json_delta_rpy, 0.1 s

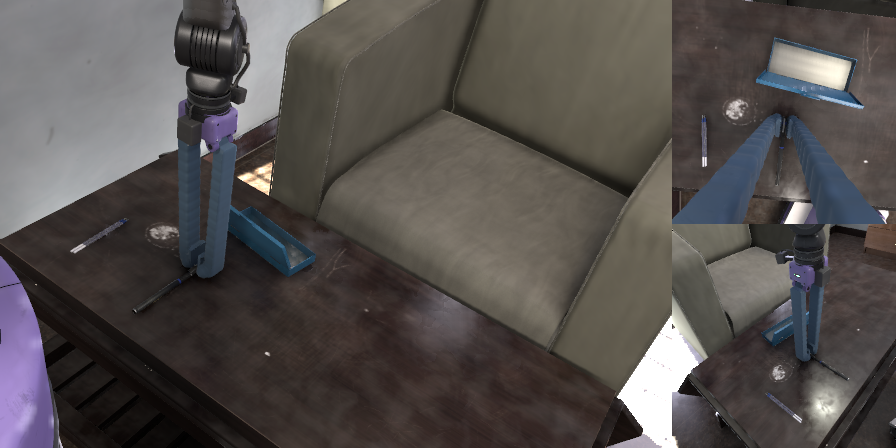R 559 498 25, 0 0 -100, 28 -96 0, 10. Camera 79 -287 856, 56 55 -62, 77 -61 15

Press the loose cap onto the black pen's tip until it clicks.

{"arm": {"grip": 0.04}}
